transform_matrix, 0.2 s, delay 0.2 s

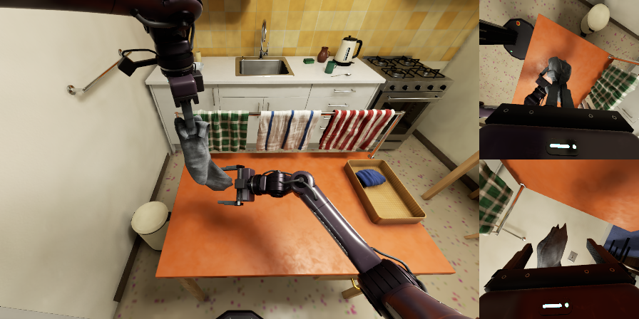R 547 62 1043, 28 87 -41, -86 4 -51, 110. L 526 124 1337, 0 0 -100, 93 36 0, 6. Base. Head 0 46. Camera 138 0 1605, 69 0 -72, 0 -100 0
right matrix: 0.430 -0.857 0.282 0.547 -0.494 0.038 0.868 0.062 -0.755 -0.513 -0.407 1.043; gripper: 0.110
left matrix: -0.362 0.932 0.001 0.526 0.932 0.362 0.004 0.124 0.004 0.003 -1.000 1.337; gripper: 0.006
base: 0.000 0.000 0.000
head: 0.000 0.800

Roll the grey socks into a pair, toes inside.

right matrix: 0.427 -0.858 0.287 0.549 -0.498 0.042 0.866 0.066 -0.755 -0.512 -0.410 1.042
left matrix: -0.359 0.933 0.001 0.525 0.933 0.359 0.004 0.123 0.004 0.002 -1.000 1.337; gripper: 0.000
